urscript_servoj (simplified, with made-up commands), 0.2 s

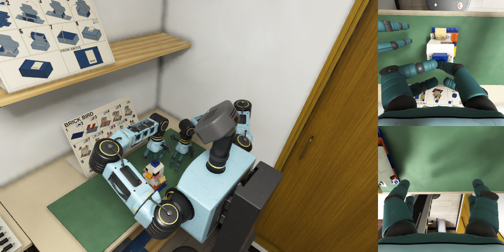R joints 107 69 -115 137 -93 79 -24, 337 -222 89, 0 0 -100, 1 -100 0, 112, tips 19 -66 131, 19 66 131, -19 66 131, -19 -66 131. L joints 108 6 -99 95 108 -82 -3, 383 -62 173, 0 0 -100, -2 100 0, 0, tips 1 -1 132, 19 -13 106, -19 -13 105, -19 12 106. Torso joints 659. Base. Camera -180 582 1027, 43 -68 -59, -78 -61 14
right: servoj([1.8603, 1.2105, -2.0156, 2.3875, -1.6293, 1.3778, -0.4183])
right: rq_move(0)
right: set_thumb([0.019, -0.066, 0.131])
right: set_index([0.019, 0.066, 0.131])
right: set_middle([-0.019, 0.066, 0.131])
right: set_ring([-0.019, -0.066, 0.131])
left: servoj([1.8933, 0.1113, -1.7310, 1.6634, 1.8789, -1.4245, -0.0487])
left: rq_move(255)
left: set_thumb([0.001, -0.001, 0.132])
left: set_index([0.019, -0.013, 0.106])
left: set_middle([-0.019, -0.013, 0.105])
left: set_ring([-0.019, 0.012, 0.106])
set_torso([0.659])
set_base([0.000, 0.000, 0.0000])

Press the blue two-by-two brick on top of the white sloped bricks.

right: servoj([1.8601, 1.2111, -2.0158, 2.3865, -1.6292, 1.3775, -0.4198])
left: servoj([1.8833, 0.1068, -1.7410, 1.6629, 1.8693, -1.4135, -0.0466])
left: set_thumb([0.001, 0.000, 0.132])
left: set_middle([-0.019, -0.013, 0.106])
set_base([0.000, 0.000, -0.0003])
